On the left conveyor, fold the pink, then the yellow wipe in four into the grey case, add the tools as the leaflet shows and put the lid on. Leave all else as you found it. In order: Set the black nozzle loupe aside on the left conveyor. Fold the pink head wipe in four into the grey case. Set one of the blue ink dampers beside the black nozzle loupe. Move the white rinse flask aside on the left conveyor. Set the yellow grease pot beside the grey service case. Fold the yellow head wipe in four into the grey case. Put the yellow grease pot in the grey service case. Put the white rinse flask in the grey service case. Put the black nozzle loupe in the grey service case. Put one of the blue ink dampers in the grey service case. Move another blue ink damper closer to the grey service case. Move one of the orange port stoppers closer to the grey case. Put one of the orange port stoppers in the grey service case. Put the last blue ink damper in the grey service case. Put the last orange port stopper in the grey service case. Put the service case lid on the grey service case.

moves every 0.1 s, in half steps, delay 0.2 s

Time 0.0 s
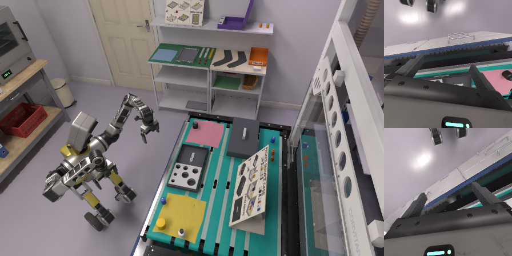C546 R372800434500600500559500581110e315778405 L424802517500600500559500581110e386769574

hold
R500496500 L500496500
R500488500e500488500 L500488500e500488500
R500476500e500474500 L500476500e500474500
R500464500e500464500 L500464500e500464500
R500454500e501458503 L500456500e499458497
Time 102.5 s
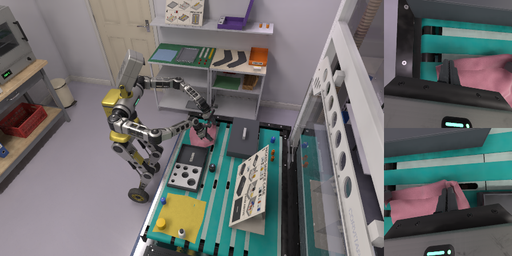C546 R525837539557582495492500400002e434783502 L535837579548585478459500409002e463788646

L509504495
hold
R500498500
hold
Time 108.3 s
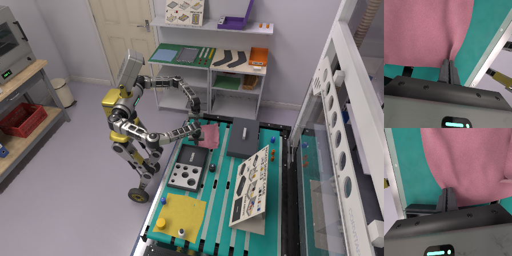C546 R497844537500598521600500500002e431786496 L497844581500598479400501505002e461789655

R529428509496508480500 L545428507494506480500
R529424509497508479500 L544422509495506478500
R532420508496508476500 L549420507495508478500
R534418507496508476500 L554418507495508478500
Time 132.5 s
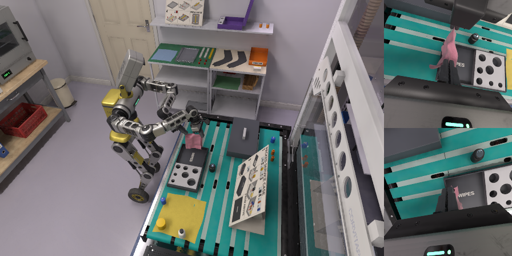C546 R508803518530595493476500403003e428764491 L482803525565574484476500403002e454771604

hold
hold
hold
hold
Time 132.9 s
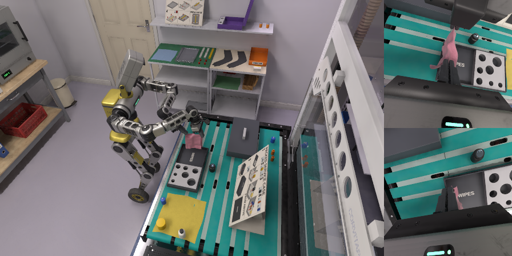C546 R508803518530595493476500403003e428764491 L482803525565574484476500403002e454771604

hold
hold
hold
hold
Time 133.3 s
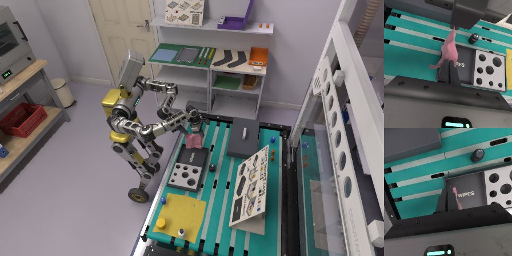C546 R508803518530595493476500403003e428764491 L482803525565574484476500403002e454771604

hold
hold
hold
hold
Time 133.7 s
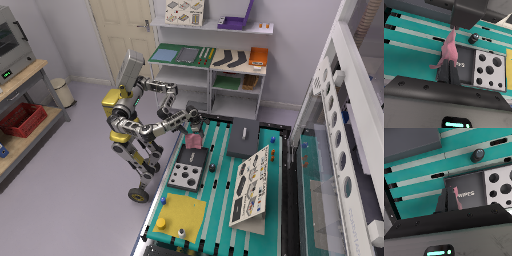C546 R508803518530595493476500403003e428764491 L482803525565574484476500403002e454771604

hold
hold
hold
hold
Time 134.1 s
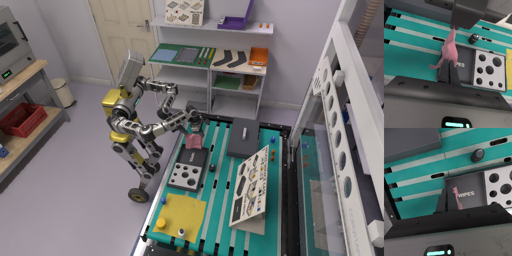C546 R508803518530595493476500403003e428764491 L482803525565574484476500403002e454771604

hold
hold
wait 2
R500504500 L500506500500504500500
R500530500 L501530498500516500500
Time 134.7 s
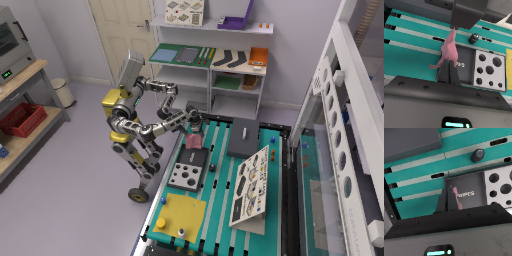C546 R508803518530595493476500403003e428764491 L482803525565574484476500403002e454771604

R499558497 L502556496499528497500
R497568483 L498566486499536497500
R493562468 L492564470499538497500
R489554457 L487556457497536497500
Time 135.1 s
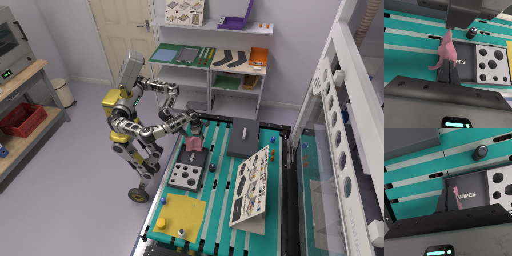C546 R508811517530595493476500403003e427767490 L482811524563573475462500407002e457774608

R487552452 L487550450497536497500
R488550449 L487550450499538497500
R486550448 L486550450499538497500
R486550450 L486550450496536498500
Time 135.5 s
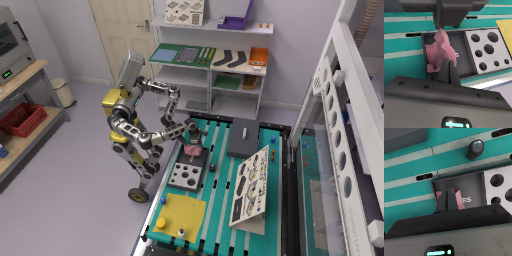C546 R506823508530595493476500403003e424773484 L479823514555571457439500421002e457782610

R486548450 L486548450496536498500
R489546451 L487546450496534498500
R489542456 L489542456496532498500
R491536463 L489534462496528498500
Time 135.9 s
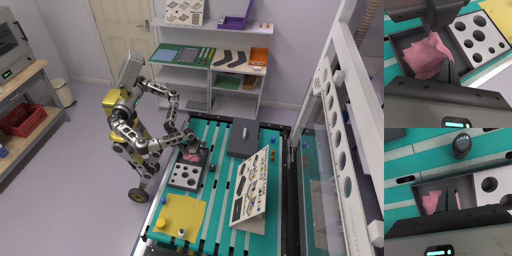C546 R503833497530595493476500403003e419778478 L477833504543570443420500440002e456788607

R492526470500500500515 L494524471498520499516
R495514482 L494514484500512500500
L498506495
hold
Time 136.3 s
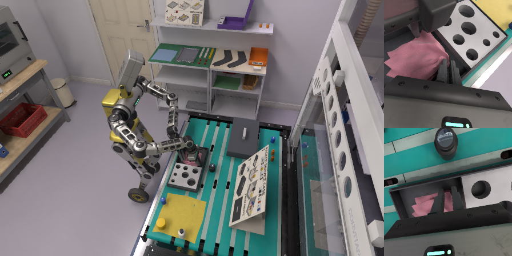C546 R501840490530595493476500403018e415782475 L475840496533568435410500456018e453793604

L500502500
hold
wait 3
R500476500 L500466500
R500450500 L501430503
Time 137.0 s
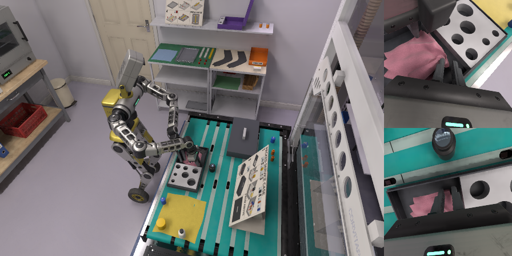C546 R501840489530595493476500403018e415782475 L475840496532568434410500456018e453793603

R500436500 L501410507
R499440502 L501418518
R492442503 L502436540499498502500
R486448507 L503456565501494503500e529468562
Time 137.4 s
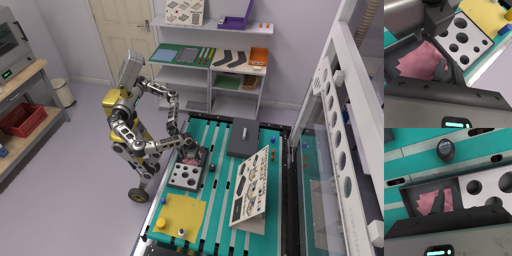C546 R501830489530595493476500403018e415779474 L475826497532568434410500456018e454787605

R489468504 L504474583506484507500
R497488501 L504486588509476509500
L506492588510470511500
R497498501 L507494591511468509500
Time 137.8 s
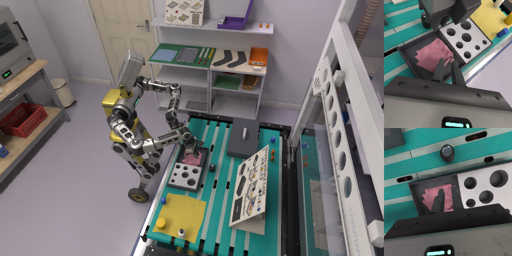C546 R499822490530595493476500403018e413774473 L475817512535571439414499449018e460780616

R481486509500498500500 L506494593509468509500
R463474514500496500500 L504494592507468508500
R452474520500496500500 L504492592508468506500
R448482523500496500500e466486478 L504492592509468504500e504478546
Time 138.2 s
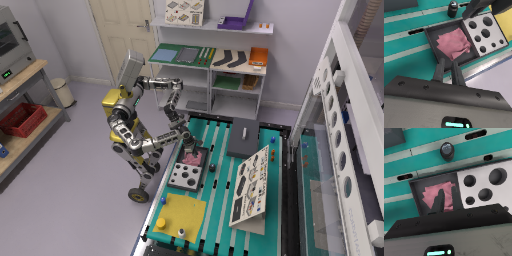C546 R496820491530595493477500403018e412774473 L476816531542577452428497431018e463777627

R448488523500496500500 L506492593507468503500e501478547
R446488522499496502500 L505492586505468502500
R444488523499496502500 L504498554504480502500
R446486522500496500500 L502500519
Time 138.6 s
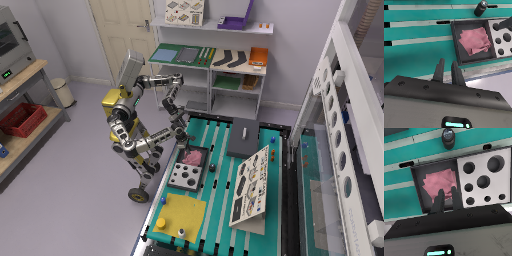C546 R485816496531595494480500402018e405771468 L477814551550580467446499416018e464773638

R446486522502496501500
R449488521501496503500
R470494513
R489498504 L500500500
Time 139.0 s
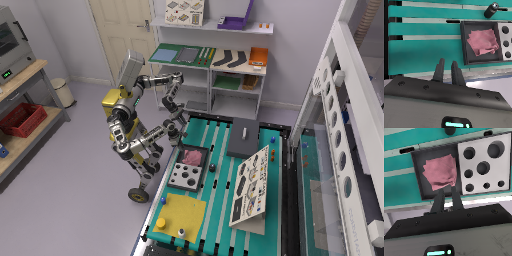C546 R473813500531595495483500401018e398771464 L477813555551581471450500413018e463772642

hold
hold
B499500499
B493500493
B483500482
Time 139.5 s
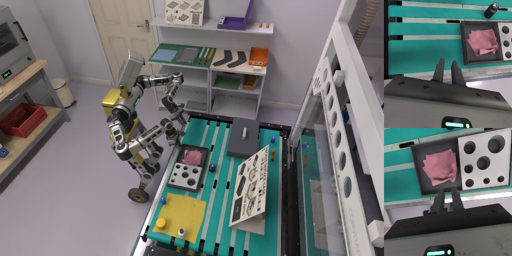C546 R470812501530595495483500401018e396771463 L477813555551581471450500413018e463772642

B471501469
B460502457
R496498498 L496498498 B451502447
B444503439
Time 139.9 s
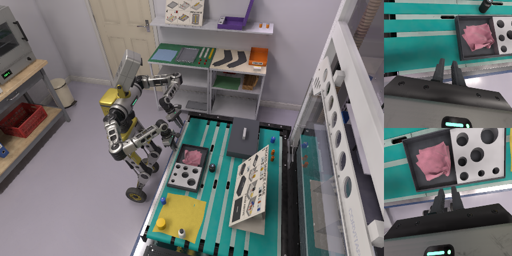C546 R460812498530595493479500402018e383771463 L469814551549581468446500416018e460772638

B438504433
R497500501 B435504429
B434504428
B436504430
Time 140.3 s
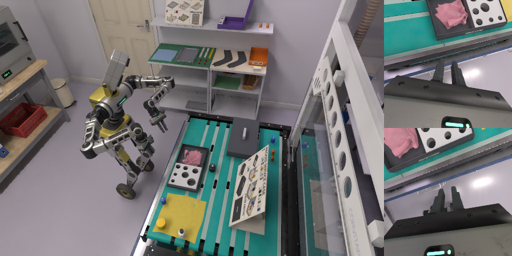C546 R420812489528595488462500408018e338771469 L438813540543581460432500427018e445772628

L500500500 B440504434
B445504440
R502500501500500500500 B453503448
B463501459
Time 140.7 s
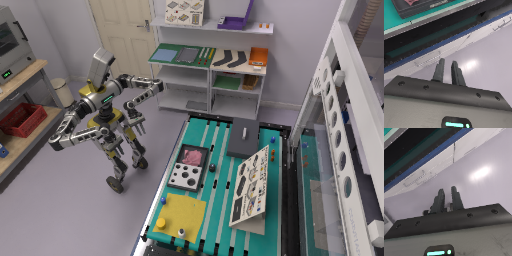C546 R371812489525595482443500418018e287771486 L400813534534581452418500442018e425772619

R504500500 L504502500 B474500471
R505502498 B485500484
R505502498 L504502500 B497500493
R504502500 B509500491
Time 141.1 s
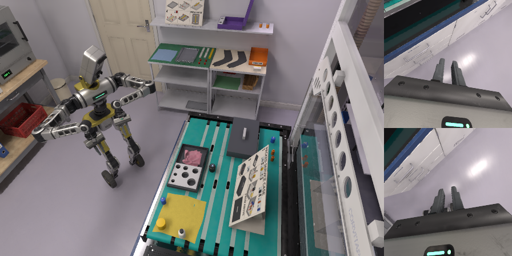C546 R342812494523595479433500426018e258771501 L376813535528581448412500453018e412772615

L503502499 B520500481
B529499469
R499502497 L499502497 B538499459
B546498450
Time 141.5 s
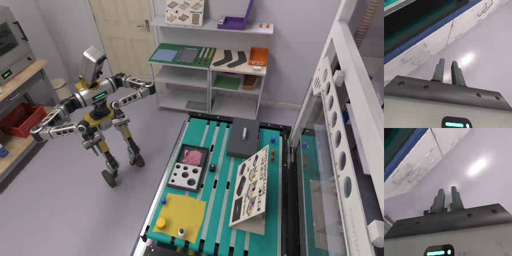C546 R340812491522595478430500428018e256771501 L376813531526581447410500457018e414772610

R499502497 B554497442
B560496436
L499500497 B564496431
B567496428
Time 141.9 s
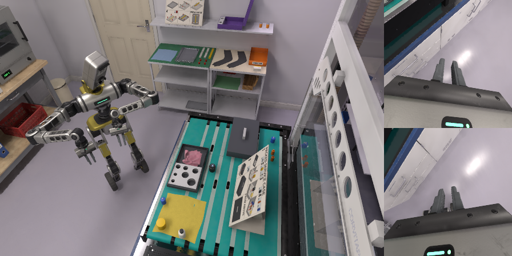C546 R333812472519595475421500439018e251771494 L374813506518581444405500470018e423772579

R498500499 B568495427
R498500499 L498500499 B568495427
B566495428
B563496432
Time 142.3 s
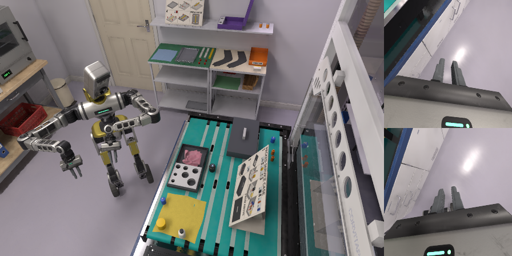C546 R317812446513595472410500457018e243771485 L365813471505581441400500491018e428772531

B558497438
B551497445
B544498453
L501498503 B535499462
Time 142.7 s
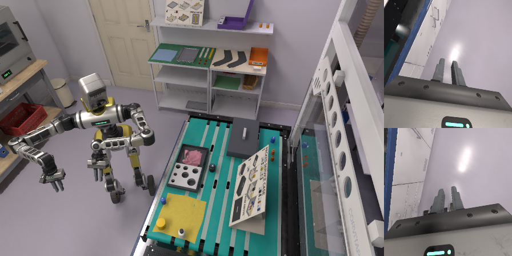C546 R298812424507595470403500476018e233771478 L350814439493581442401500511018e424772486

R502498501 B526500472
R504498502 B516500483
R504498502 L501498503 B506500493
hold
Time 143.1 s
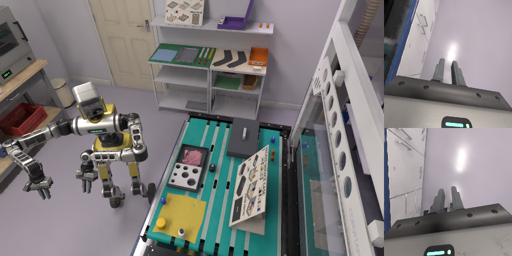C546 R285812414504595470401500488018e227771475 L338814422487581443403500523018e417772460

hold
R500500500
hold
hold
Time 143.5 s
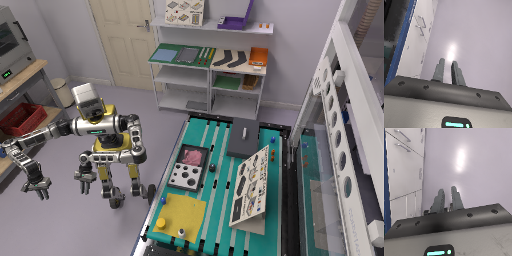C546 R284812413503595469401500489018e226771475 L337813421486581443403500524018e417772458

hold
hold
B507500500
B518500500
B531500499
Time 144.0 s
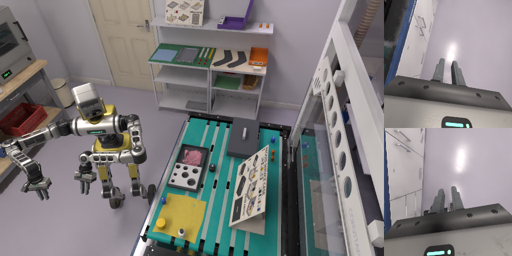C546 R284812413503595469401500489018e226771475 L337813421486581443403500524018e417772458

B541500499
B551500499
B558500499
B563500499
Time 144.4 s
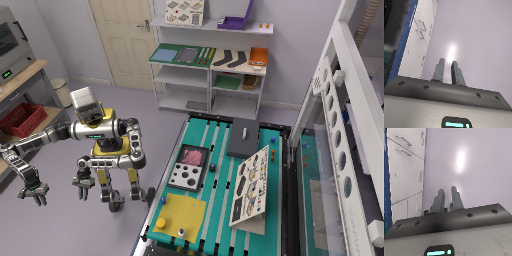C546 R284812402503595469401500489018e227771463 L338813410486581443403500524018e417772446

B565500499
B566500499
B564500499
B559500499
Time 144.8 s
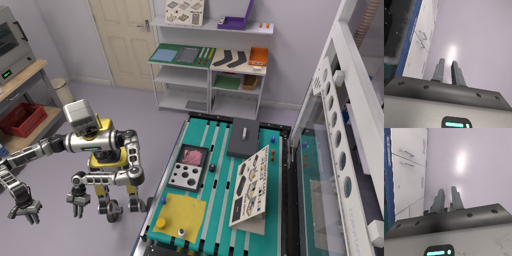C546 R285812375503595469401500490018e228771437 L339813383486581443403500525018e419772419

B552500499
B544500499
B535500499
B524500500
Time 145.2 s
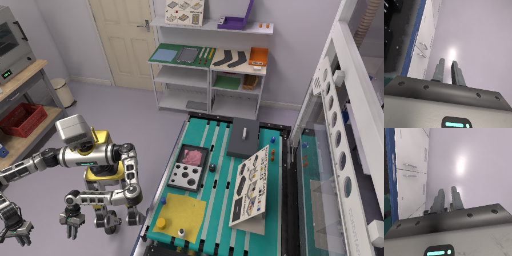C546 R287812349503595469400500490018e230771412 L340813357485581443403500525018e420772393

B511500500
B502500502
B499500509
B500500517
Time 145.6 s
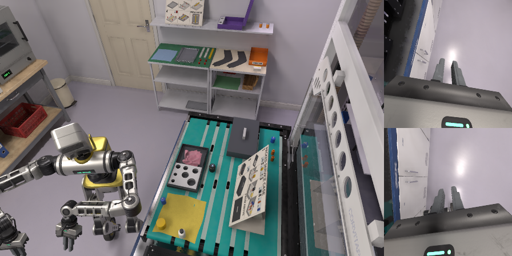C546 R287812338503595470400500490018e230771401 L341814346485581443403500525018e421772382

B500500526
B500500534
R502500501 L502500501 B500500541
R503500499 B501500548
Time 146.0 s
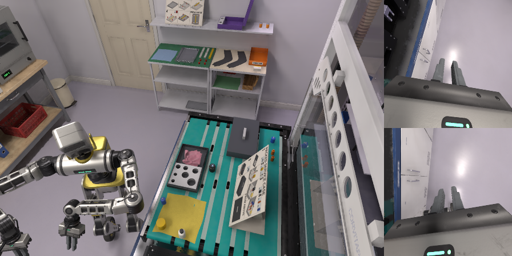C546 R293812336504595470401500486018e233771396 L346813346488581442402500521018e424772386

B501500555
L502500501 B500500561
B500500566
B500500571
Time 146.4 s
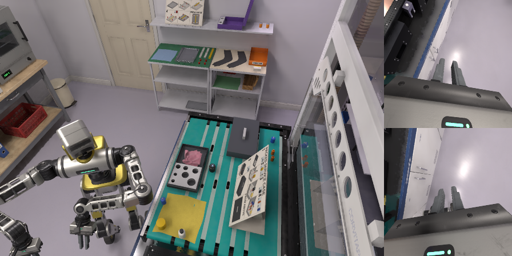C546 R311812330509595470404500472018e244771381 L362813348496581441400500507018e434772398

R502500501 B500500576
B500500579
B500500581
B500500582
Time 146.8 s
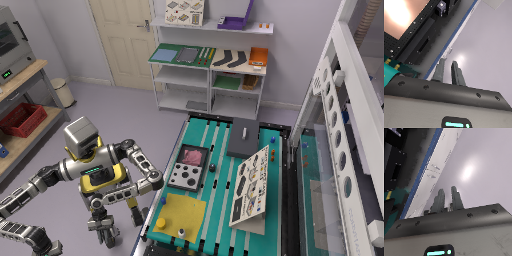C546 R340812327515595473412500452018e264771362 L386813355508581442401500486018e446772419

B500500583
B500500584
B500500583
B500500581
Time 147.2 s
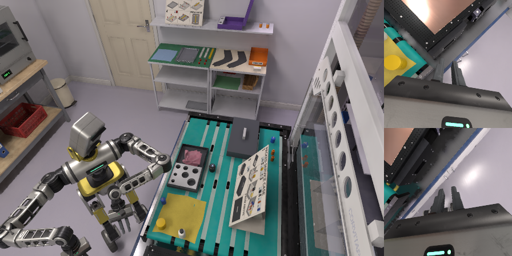C546 R374812330521595477426500432018e291771346 L411813369522581446408500462018e454772446

B500500578
B500500575
B500500571
B500500566
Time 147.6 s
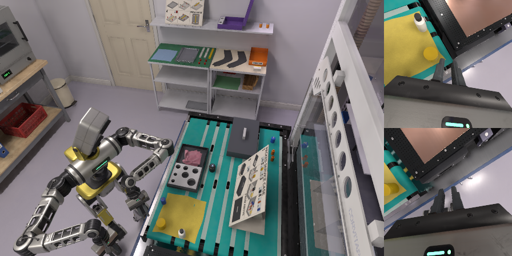C546 R405812342526595483445500416018e321771336 L432813388535581453420500441018e455772473

B500500561
B500500555
B500500548
R499500497 B500500540
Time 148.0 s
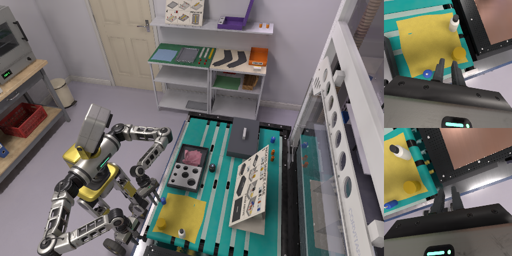C546 R428812357528595489463500407018e347771335 L445813408544581461433500426018e450772495

B500500533
L499500497 B500500525
B500500517
R498500499 B500500508
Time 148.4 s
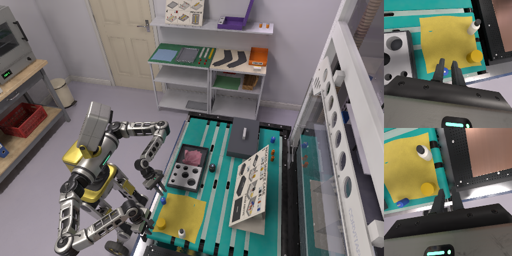C546 R441812368530595492475500403018e363771336 L452813421548581466443500418018e445772509

hold
hold
hold
hold
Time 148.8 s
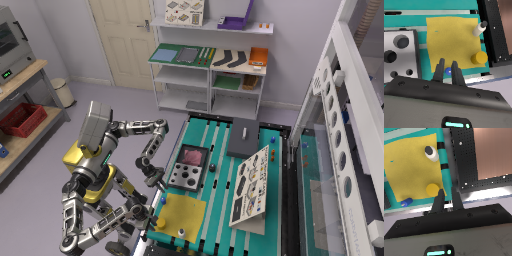C546 R443812371530595493478500402018e367771337 L453813424549581468446500416018e444772511

L482508492506492511536
L467518485513484524500
L470538489514482526500
L486554498512484521500
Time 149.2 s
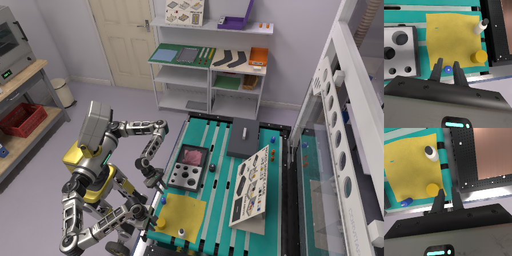C546 R443812371530595493478500402018e366771337 L450814423546584472449499414041e444772509

L497540503508490512500
L499514502
hold
hold
